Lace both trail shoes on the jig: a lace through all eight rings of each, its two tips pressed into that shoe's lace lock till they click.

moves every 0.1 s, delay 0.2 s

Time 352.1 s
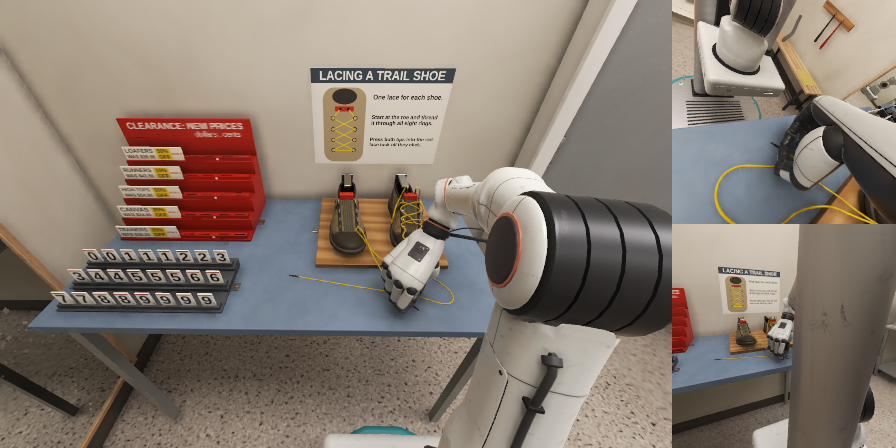C540 R547650353500600500427500432000t525557655i526575656m509561599r486557589l470556580e547542288

R502487497t503520488i504481488m500500496r500501496l500501497
R503486495m500500496r499501496l500501497
R502491497m500500496r499501496l500501497
hold
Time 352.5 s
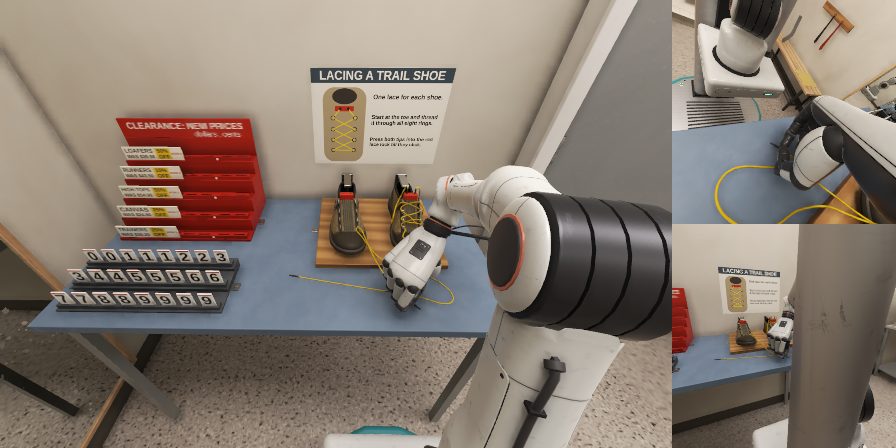C540 R548646352500600500427500431000t524557655i527575657m510562594r486558583l470558576e547541286

Rm500502498r500502498l500501498
R500500499
hold
Rm500501499r499502499
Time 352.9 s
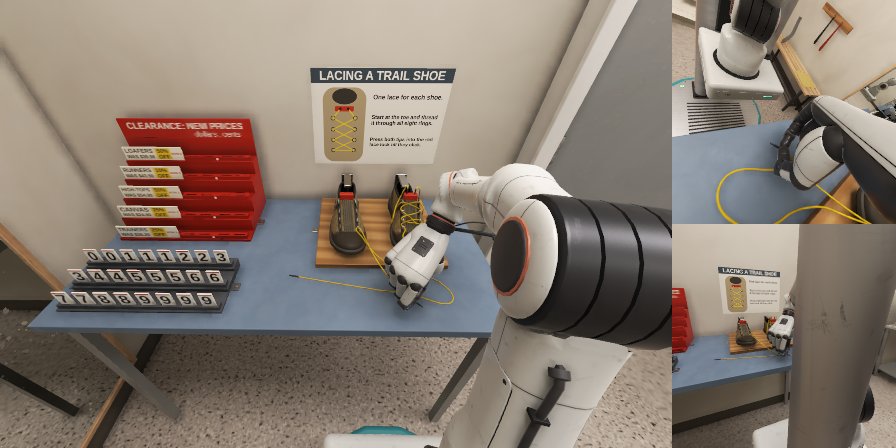C540 R548645351500600500427500431000t525557655i527575657m510563590r486560580l469559573e547541286

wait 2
R514494488504501500500
R529489477508501500500
R540484468512500500500
R545483465513500499500
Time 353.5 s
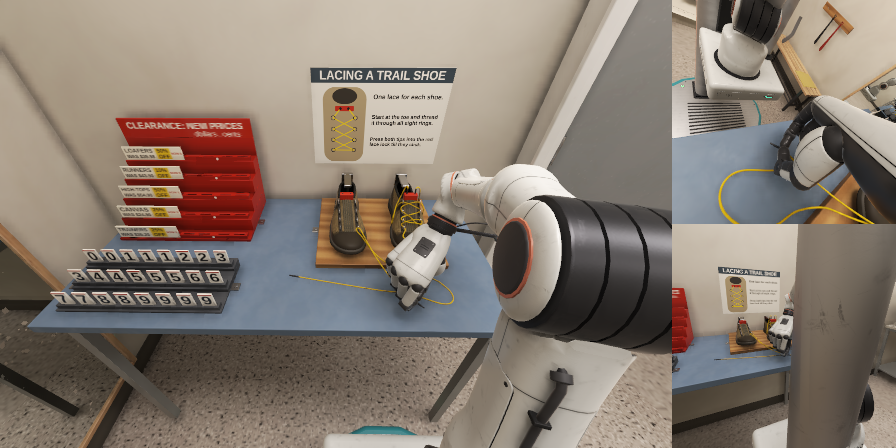C540 R552643348500600504427503432000t525557655i527575657m510564589r485561579l469559572e546539278

R547481463512500499500
R549481462512500499500
R549483462512500498500
R546484465511500498500
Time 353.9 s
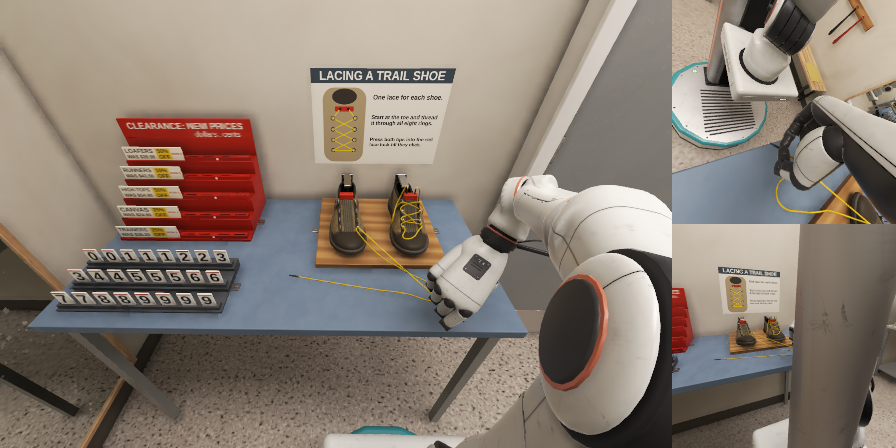C540 R572636334500597524427516434000t525557655i527574657m510564589r485561579l469559572e540537259

R540486470509500498500
R531489476507499497500
R518492488505495495500
R506493500502490493500
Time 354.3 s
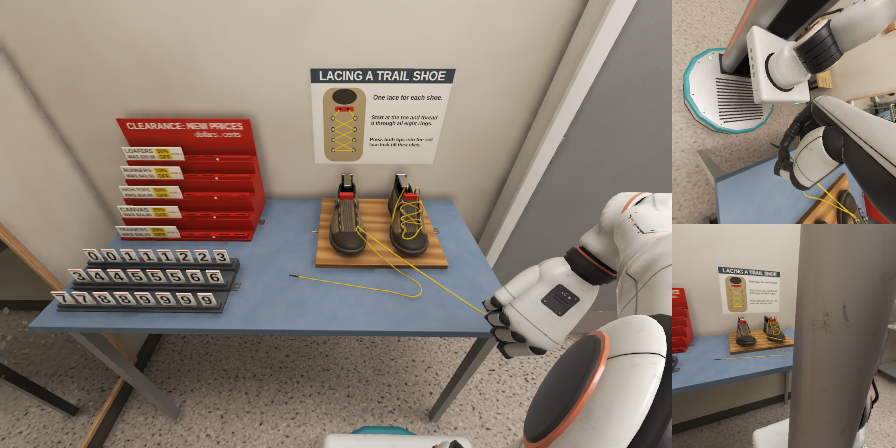C540 R590629321500591541427528438000t525557655i527574657m510564589r485561579l469559572e533537254

R494494513501480488500
R484493524501472484500
R478493529501467481500
R476491531502464480500
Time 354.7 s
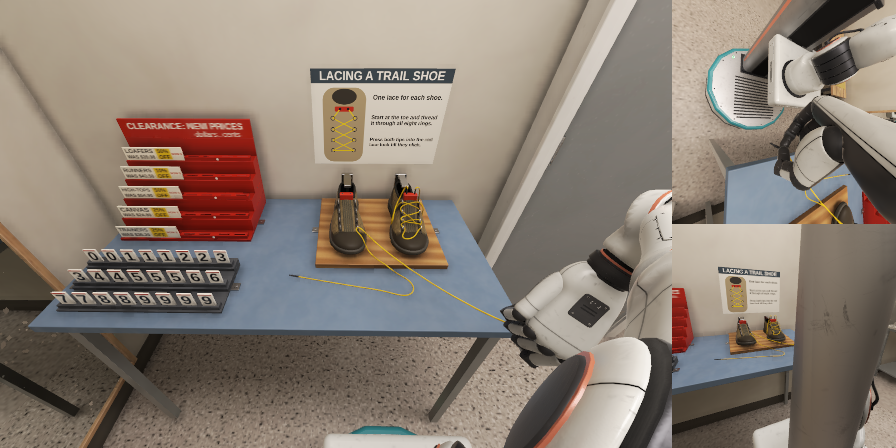C540 R591626323502589546448540425000t525557655i527574657m510564589r485561579l469559572e530538249

R477491532501463481500
R477492532501463481500
R478494533500462481500
R477494535498460480500
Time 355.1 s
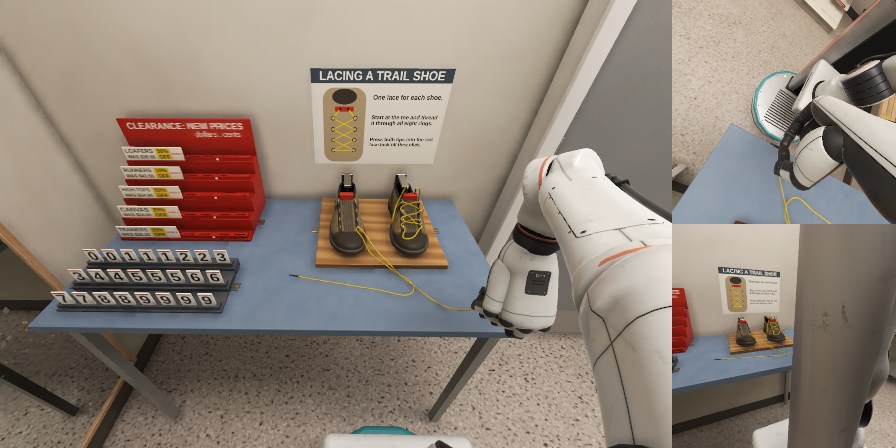C540 R581622337502588547507547412000t525557655i527574657m510564589r485561579l469559572e533539241

R476495537496459480500
R476496538495459479500
R476496539494459479500
R476496539493459479500
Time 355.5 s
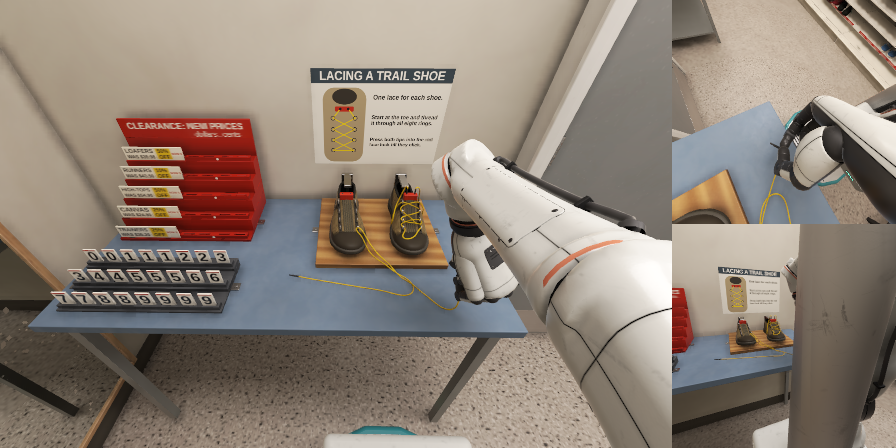C540 R571620353502590543570530435000t525557655i527574657m510564589r485561579l469559572e540538243

R475496540493457479500
R476497539494458480500
R476497539494457481500
R475496541493455482500
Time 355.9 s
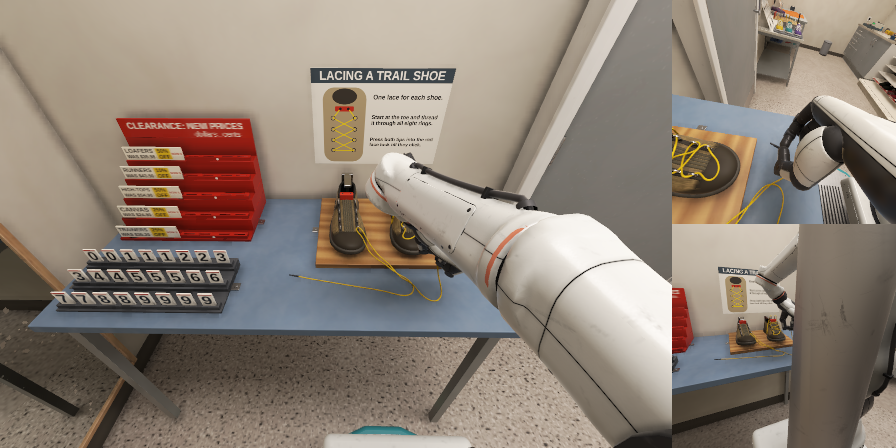C540 R559618370507594534599496489000t525557655i527574657m510564589r485561579l469559572e542538250

R476496540492456484500
R475495542492455484500
R477495540493457486500
R478495538493458487500
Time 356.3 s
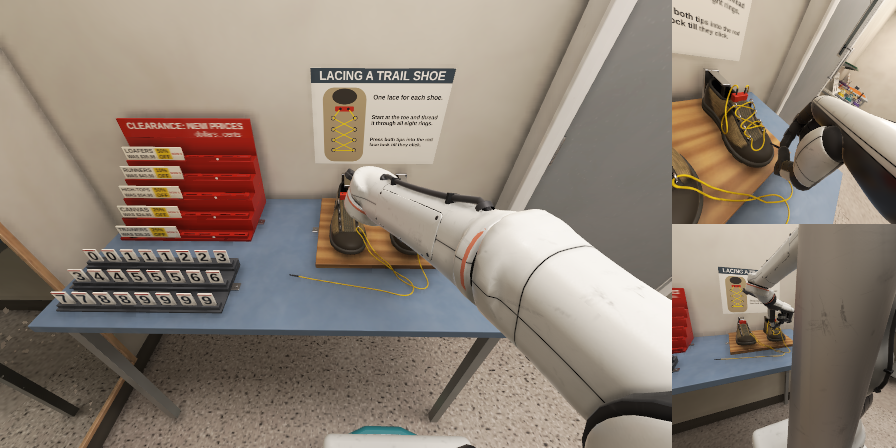C540 R548616388513595527579473555000t525558655i527574657m510564589r485561579l469559572e542537253

R480495532494465489500
R480493526496472491500
R478493517498480495500
R475493508499488498500
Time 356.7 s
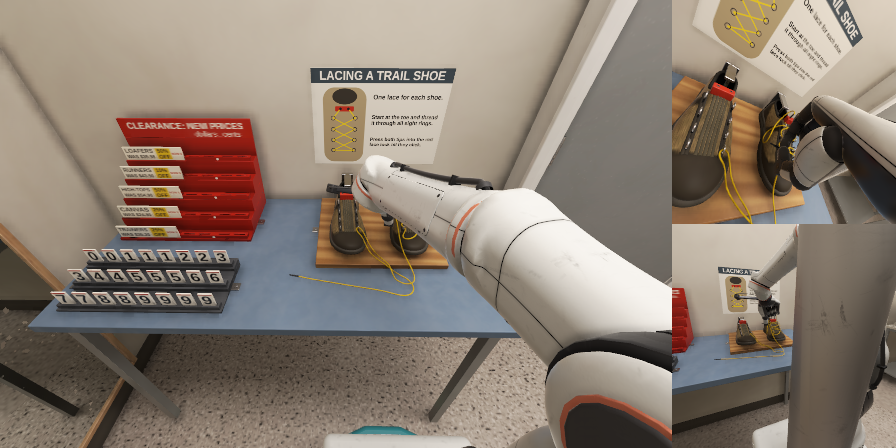C540 R537615404519595523530472591000t525558655i527574657m510564589r485561579l469559572e540537259

R470492502500493499500
R465492497
R464494495
R471502496
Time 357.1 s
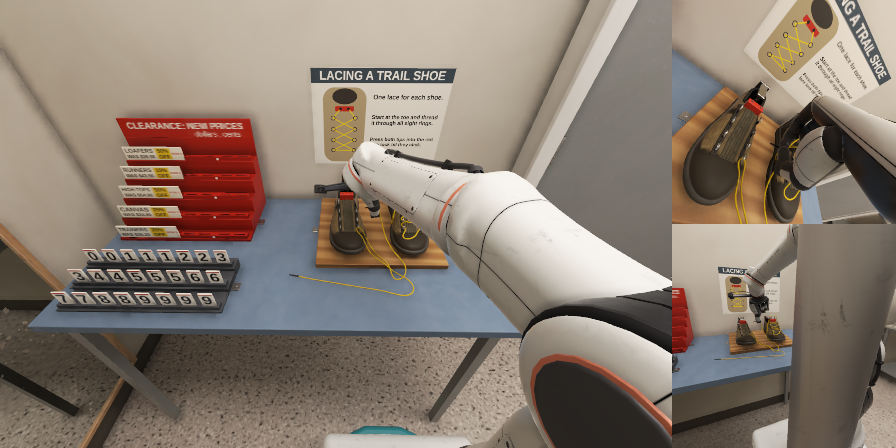C540 R524612407520595524512473596000t525558655i527574657m510564589r485561579l469559572e539537262

R482513497
R493525499
R499531500
R501527502
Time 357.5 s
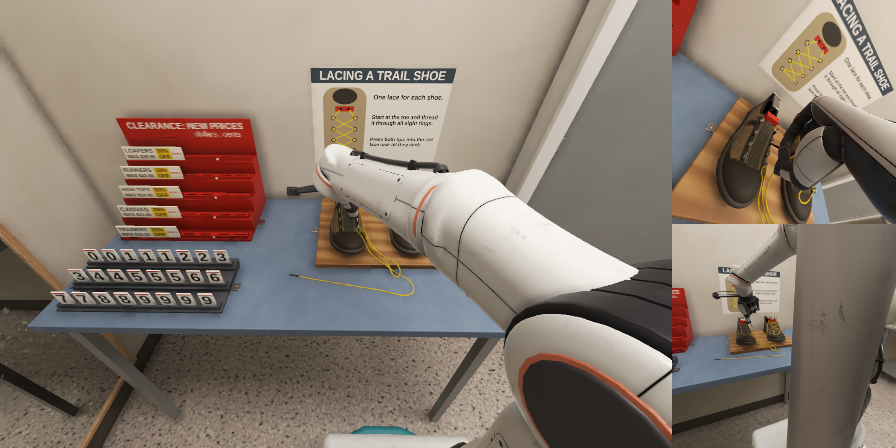C540 R513614405520595525513473595000t525558655i527574657m510564589r485561579l469559572e538537265

R502517505
R502506511
R501499513
R501497508
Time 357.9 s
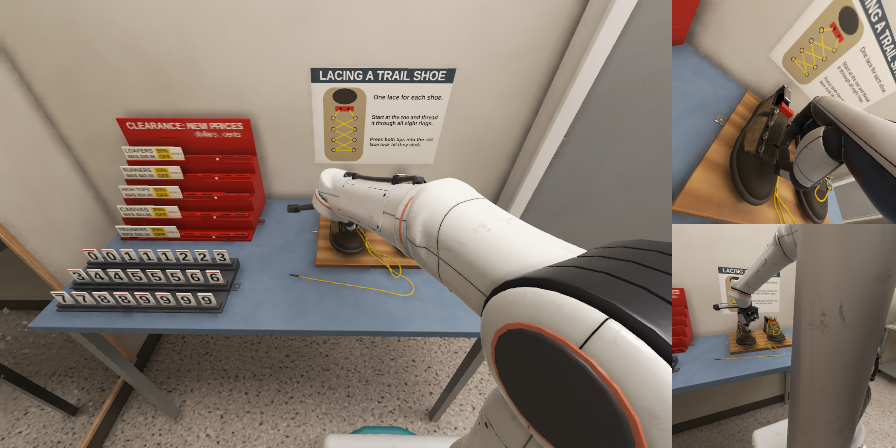C540 R513625407519595524513473596000t525558655i527574657m510564589r485561579l469559572e536538269

hold
hold
hold
hold
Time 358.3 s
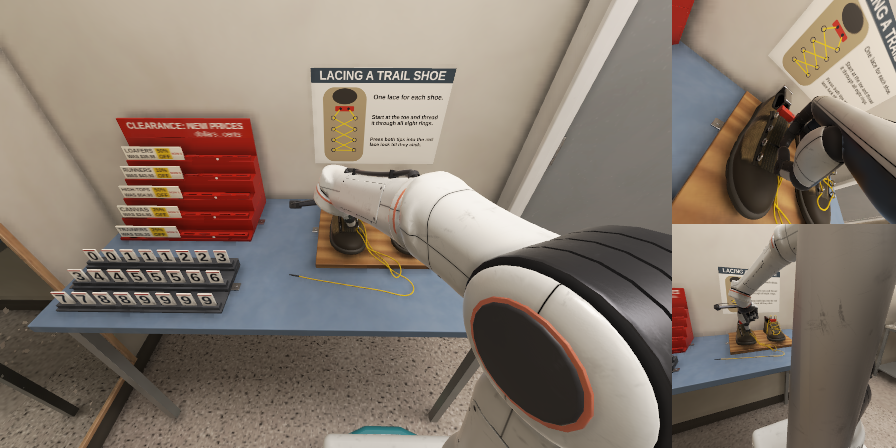C540 R513624411519595524513473596000t525558655i527574657m510564589r485561579l469559572e536538271

hold
hold
hold
hold
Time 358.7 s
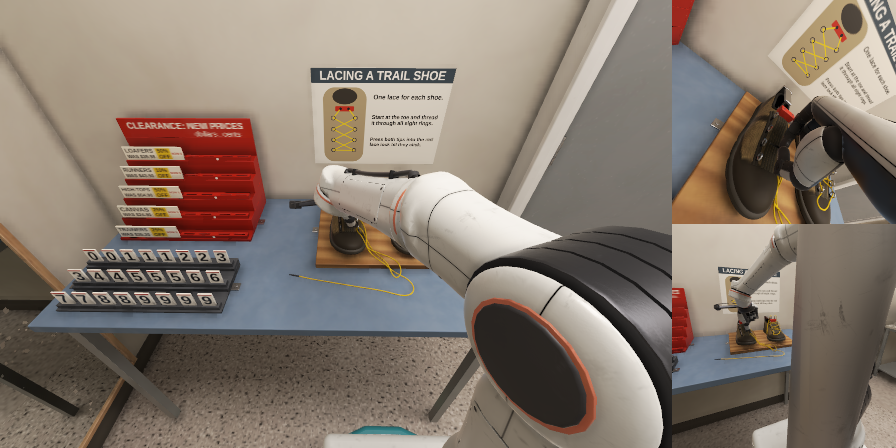C540 R513624411519595524513473595000t525558655i527574657m510564589r485561579l469559572e536538271

hold
hold
hold
hold
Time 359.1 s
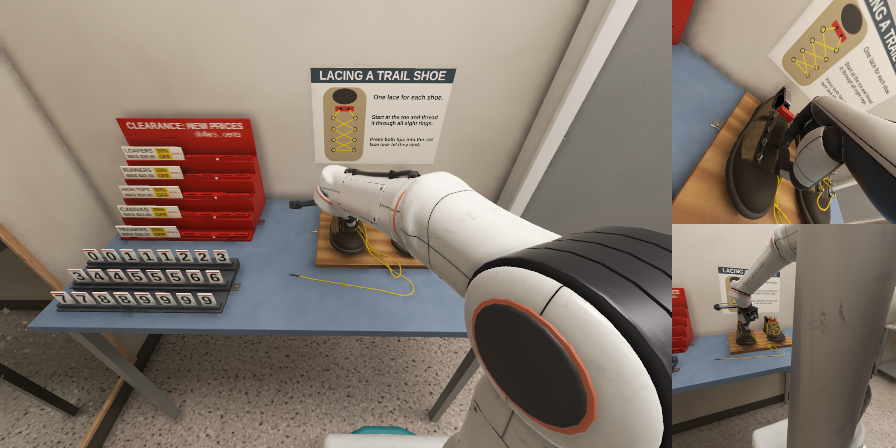C540 R513624411519595524513473595000t525558655i527574657m510564589r485561579l469559572e536538271

hold
hold
hold
hold
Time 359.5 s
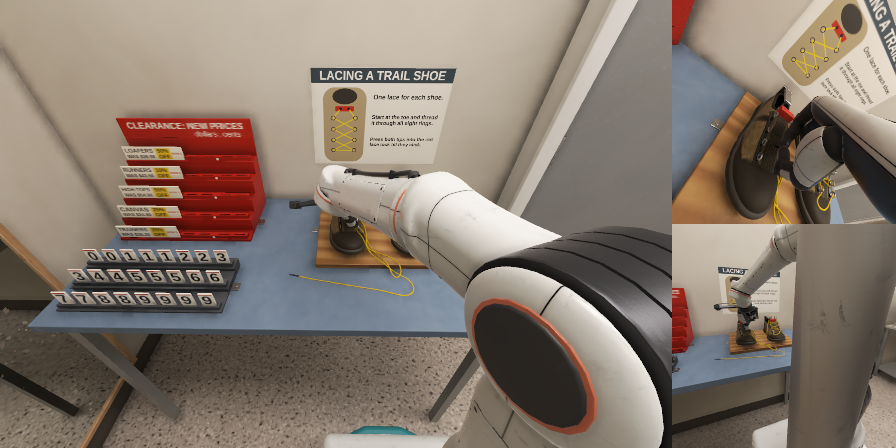C540 R513624411519595524513473595000t525558655i527574657m510564589r485561579l469559572e536538271

hold
hold
hold
hold
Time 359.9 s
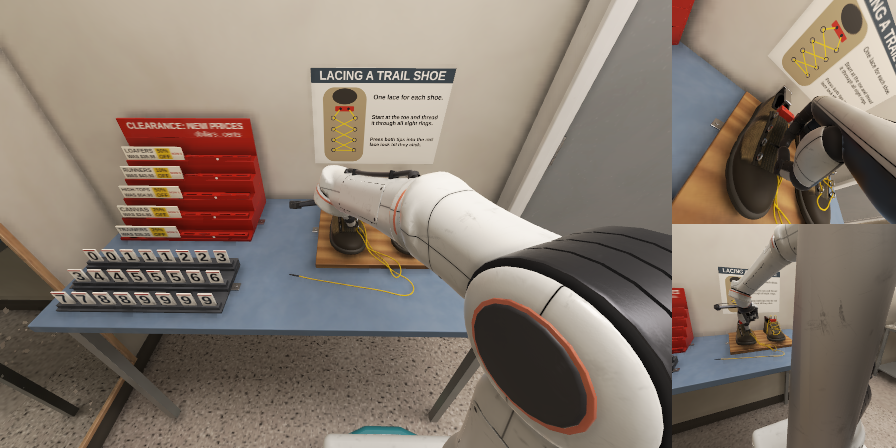C540 R513624411519595524513473595000t525558655i527574657m510564589r485561579l469559572e536538271

hold
hold
hold
hold
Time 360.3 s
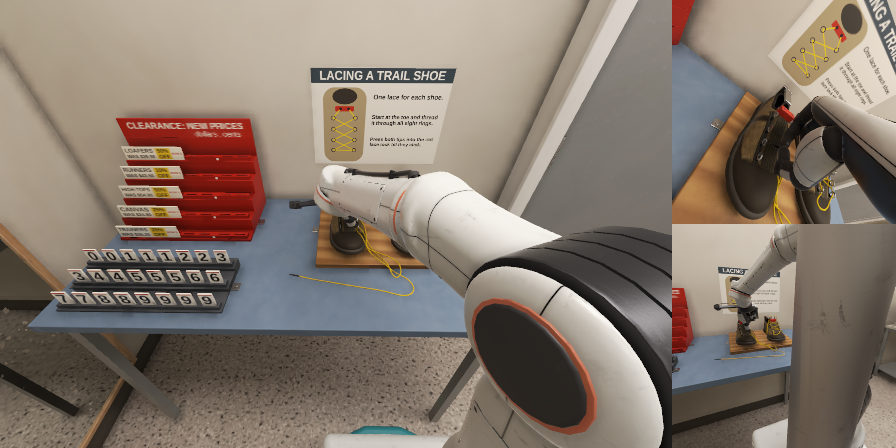C540 R513624411519595524513473595000t525558655i527574657m510564589r485561579l469559572e536538271

hold
hold
hold
hold
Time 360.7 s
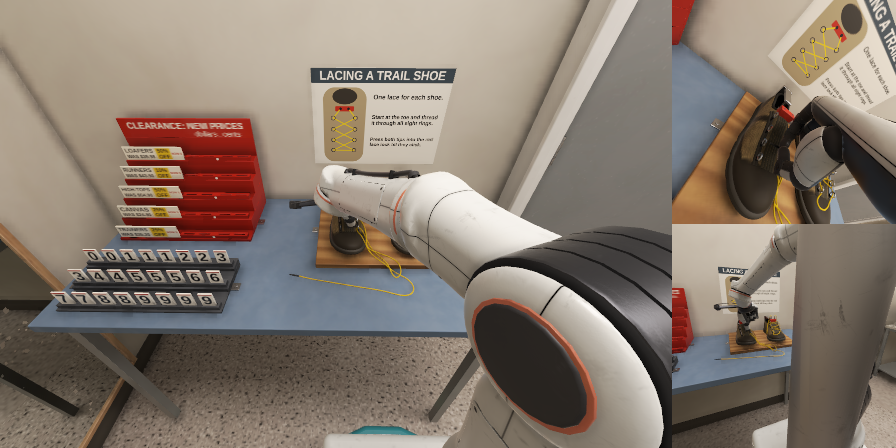C540 R513624411519595524513473595000t525558655i527574657m510564589r485561579l469559572e536538271

hold
hold
hold
hold
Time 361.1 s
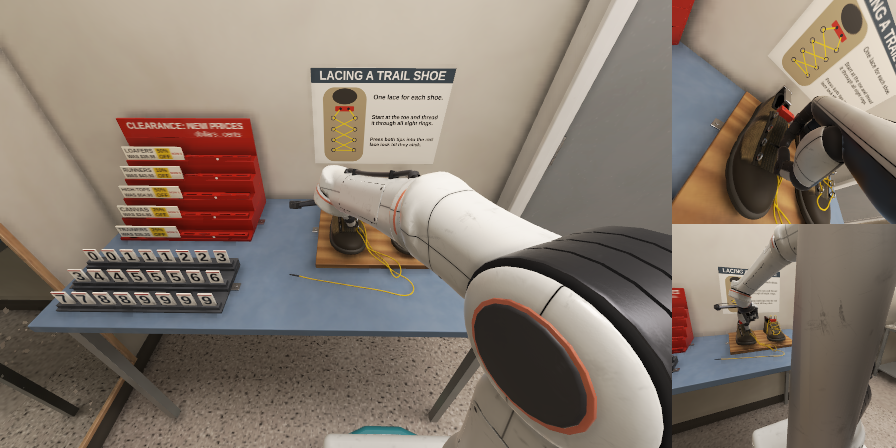C540 R513624411519595524513473595000t525558655i527574657m510564589r485561579l469559572e536538271

hold
hold
hold
hold
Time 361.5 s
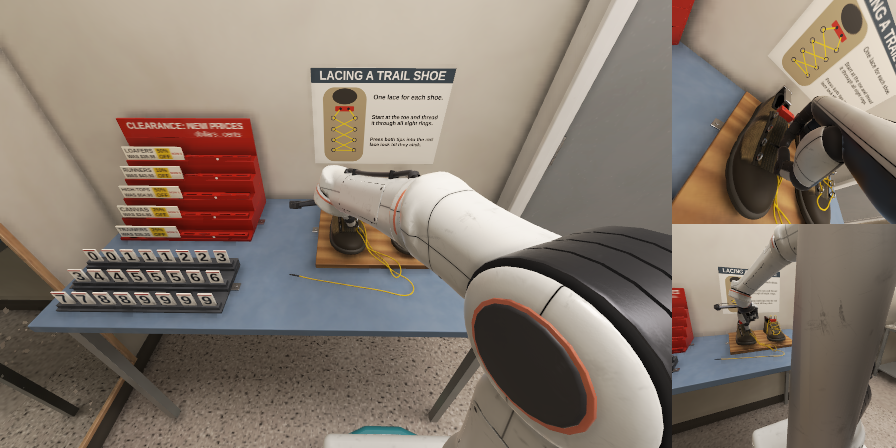C540 R513624411519595524513473595000t525558655i527574657m510564589r485561579l469559572e536538271

hold
R499502499
R497504499
R497503500
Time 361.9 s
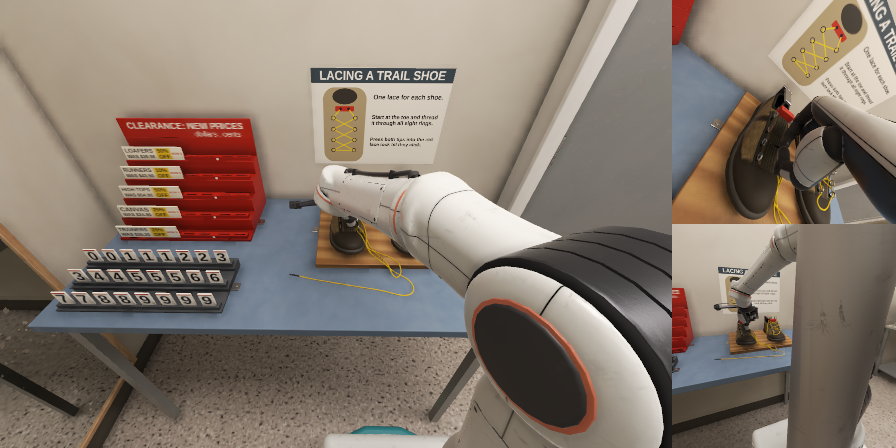C540 R513624411519595524513473595000t525558655i527574657m510564589r485561579l469559572e536538271

hold
R499499499
R499500499
R497500500
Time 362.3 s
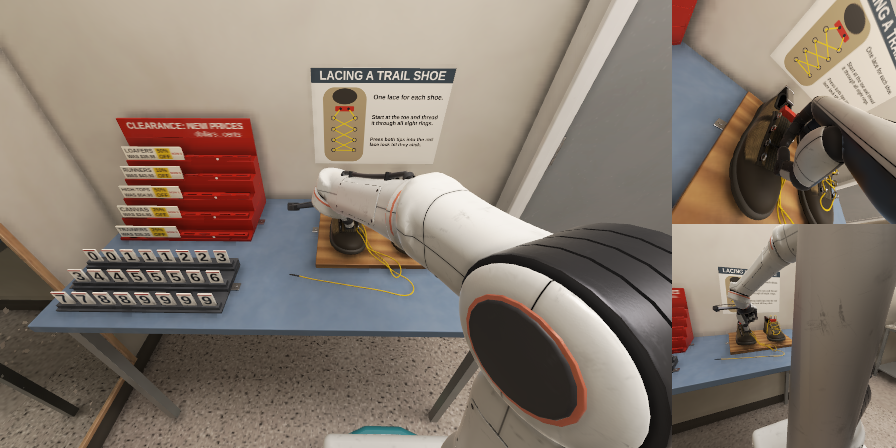C540 R512626411519595524513473595000t525558655i527574657m510564589r485561579l469559572e535538272

R495500500
hold
hold
hold
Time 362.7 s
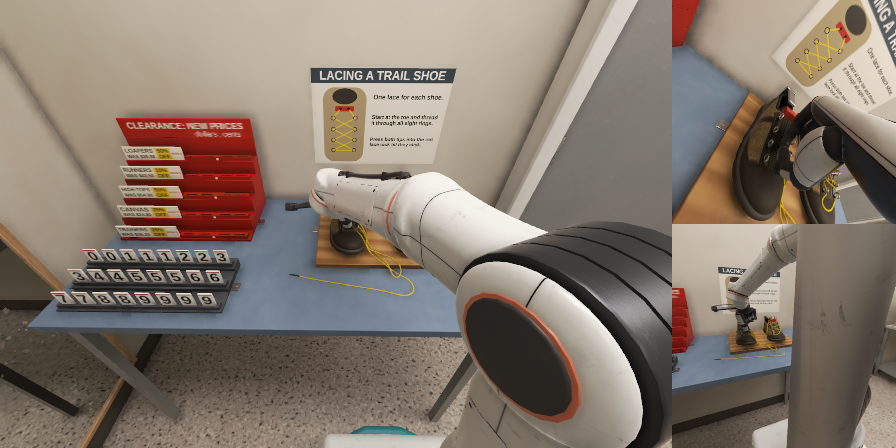C540 R510626411519595524513473595000t525558655i527574657m510564589r485561579l469559572e535538272

hold
R496500500
R493501500
R495501500
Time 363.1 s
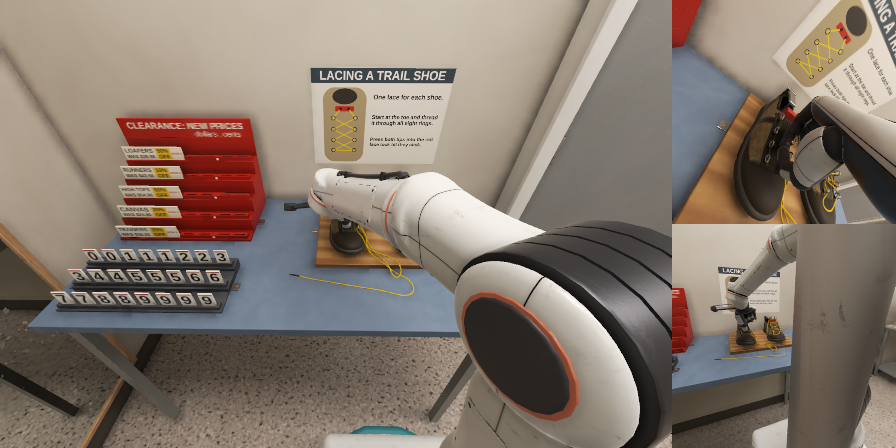C540 R510626411519595524513473595000t525558655i527574657m510564589r485561579l469559572e535538273

hold
hold
R496500500
R493500500
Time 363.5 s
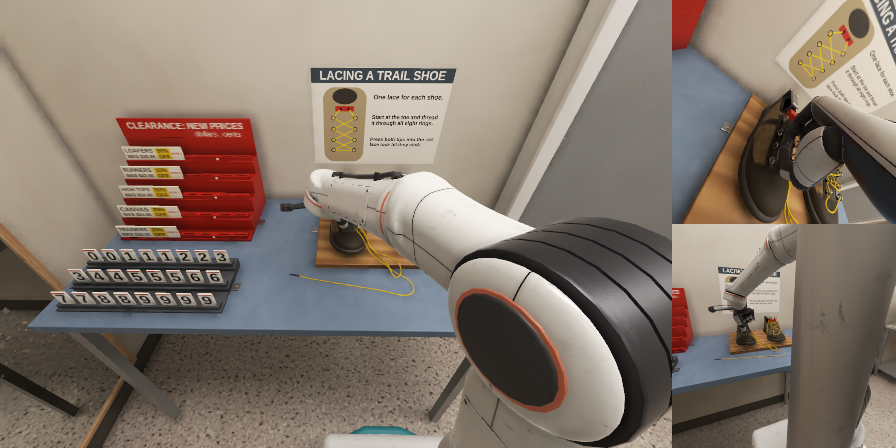C540 R508626411519595524513473595000t525558655i527574657m510564589r485561579l469559572e534538273

R495500500
hold
hold
hold
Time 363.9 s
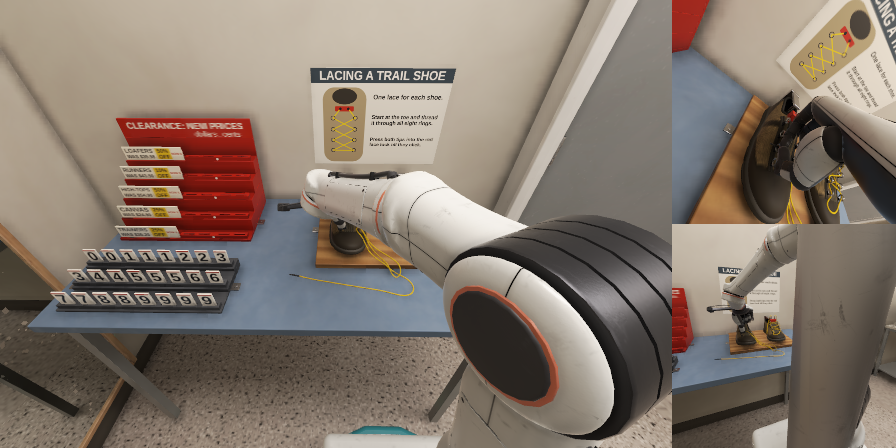C540 R506627411519595524513473595000t524558655i527575657m510564589r485561579l469559572e534539274

hold
hold
hold
Rt503518489i504483489m500500501r500500501l500500501
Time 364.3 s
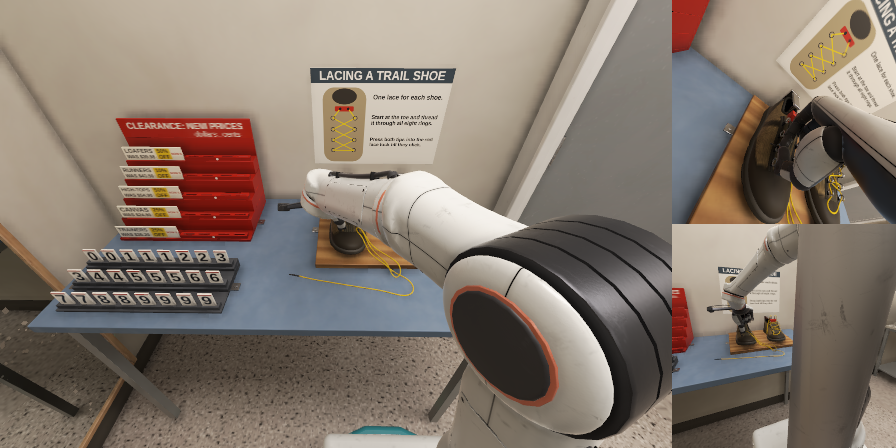C540 R506627411519595524513473595000t524558655i527575657m510564589r485561579l469559572e534539274

Rt501507494i501494494m499500503r500499502l501499502
Rt501495499i500506498m499498509r500497507l501498506
Rt500491500i499510500m499498514r500497512l501498506
Rt501489501i499511501
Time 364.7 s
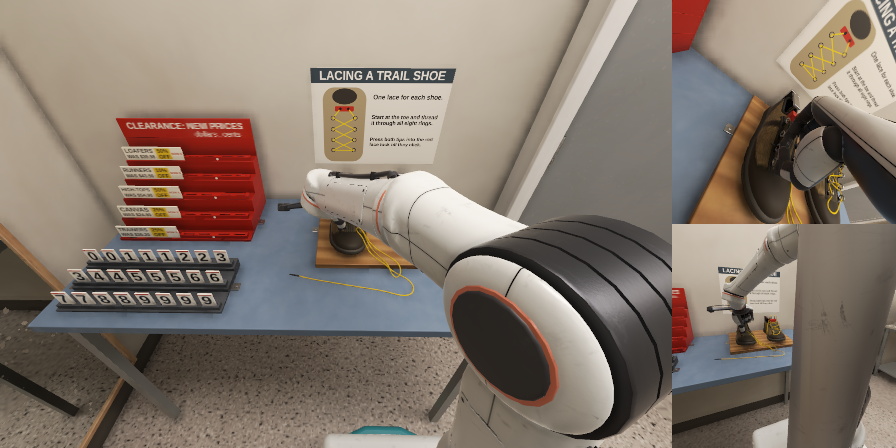C540 R506627411519595524513473596000t524558654i526575656m509564591r485560581l469559574e533539274

Rt502490502i499509502m500500507r500499506l500500502
Rt503492502i499505501r500500503l500500502
Rt502493502l500500502
R500498498m500500501l501500502
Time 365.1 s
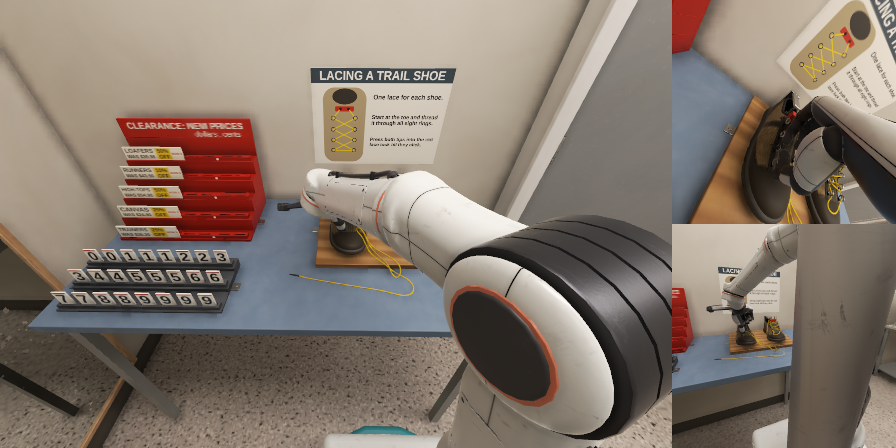C540 R506626411519595524513473595002t523550653i526586656m509562604r486557592l469557580e534539274

R502493496t502494503l501500502
R505490494t501501501i500498499l501498503
R507488494t500508498i501495498m500500497r500500497l501499500
R507491496t500512496i501492496m500499495r500500496l501500497
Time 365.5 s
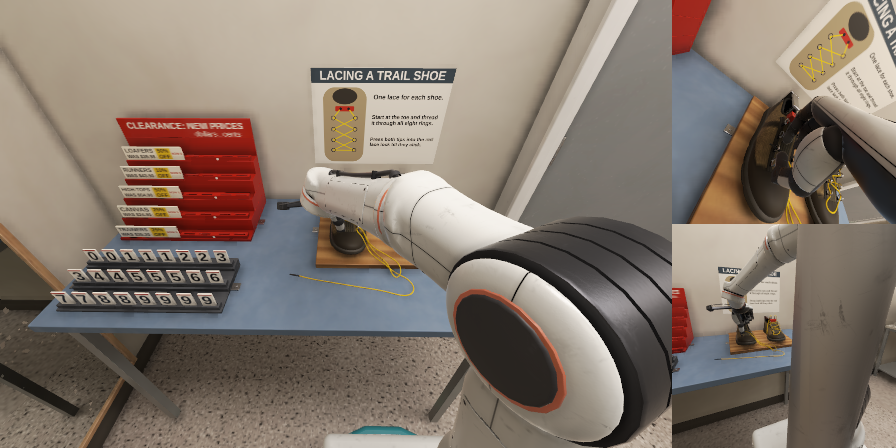C540 R506624410519595524513473596009t525544655i525588657m509562606r486557594l469557582e535538272

R504496498t499501500i500499500m500500501r500500501l500500501
Rt500498501i500500501m500500502r500500501
Rt499495502i499503502m500501503r500500502
Rl501500501
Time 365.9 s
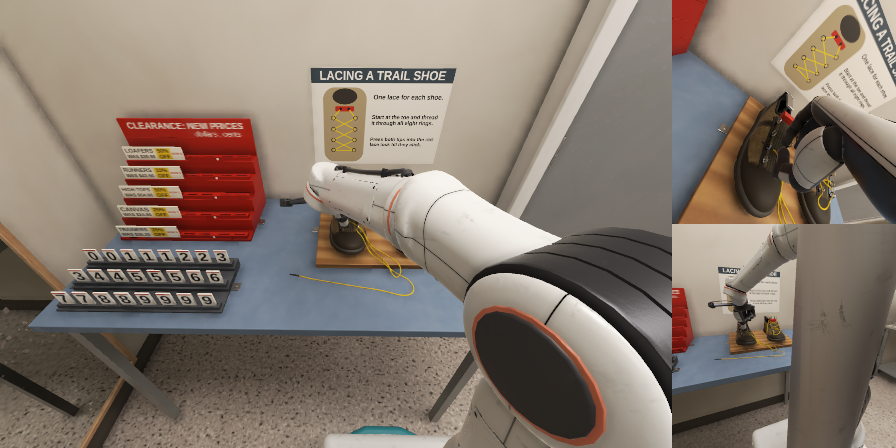C540 R508622409519595524513473595000t525552653i526584655m509561603r486557593l470556583e535538270

hold
hold
hold
Ri500499500
R501499500
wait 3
R493502500504499491500
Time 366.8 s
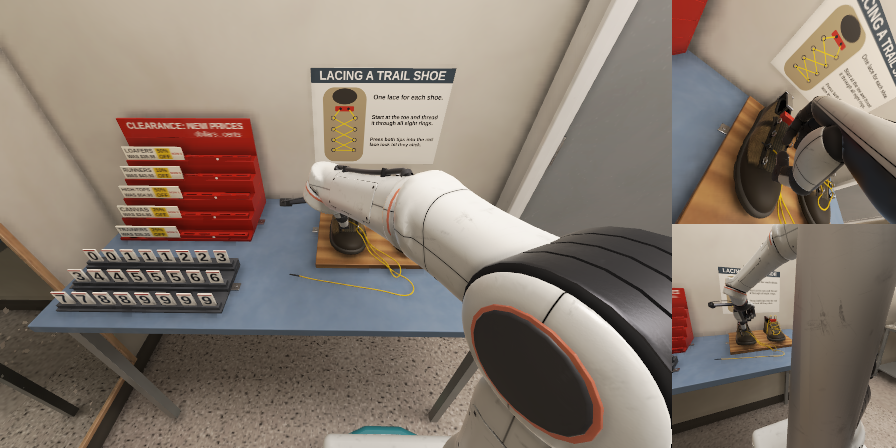C540 R508622409519595524513473595004t524548655i525585657m509562605r486557594l470556584e535538270

R484506501508499482500
R480509502509498480500
R483509503508498482500
R491510503506499489500
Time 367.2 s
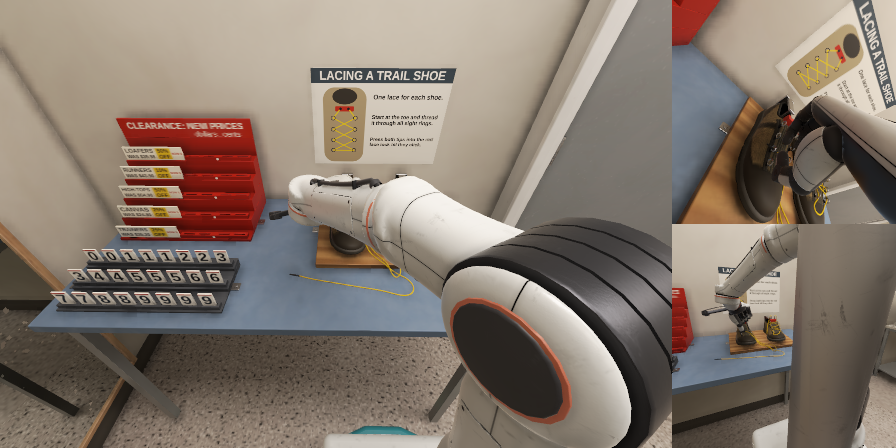C540 R504623410537587533505463593004t524548655i525585657m509562605r486557594l470556584e531539275

R498513502
R503510500
hold
hold
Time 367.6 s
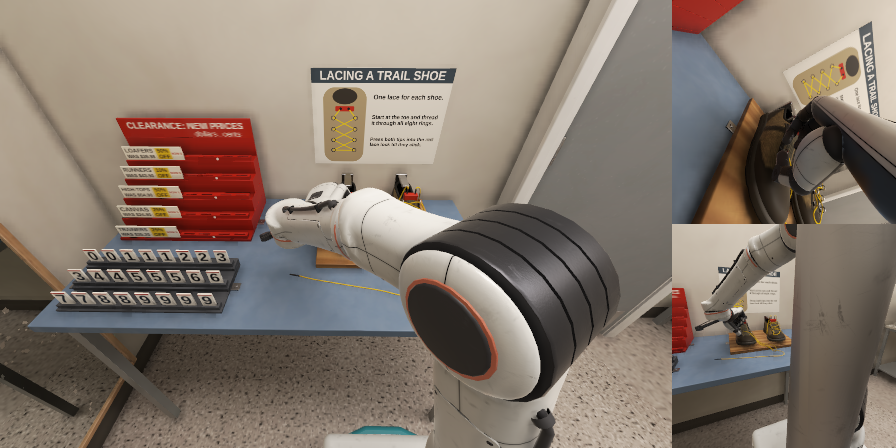C540 R502628412545581538500458591003t524548655i525585657m509562605r486557594l470556584e527540279

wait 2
R501499501t500504500i500496500
R501498503t500505500i500495500
Ri500495500
R501499500500500500500t500504500i500495500
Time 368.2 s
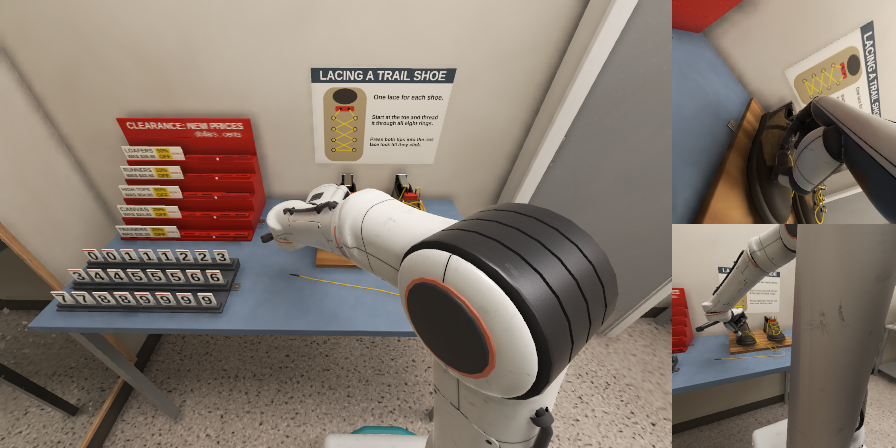C540 R502628412545581538500458591001t524550655i525583657m509562605r486557594l470556584e527540280

Ri500495500
Rt500503500i501495500
Rt500504500i501496500
Rt500504500
